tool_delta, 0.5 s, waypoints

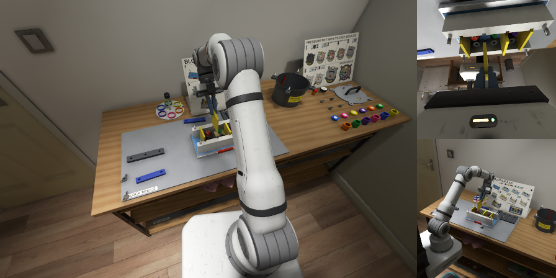R 22 489 552, 20 75 -63, 95 0 30, 7. Base. Camera 678, 0 77 63, 100 0 0

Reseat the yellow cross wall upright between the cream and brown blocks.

R485466481490524523493 B500500500
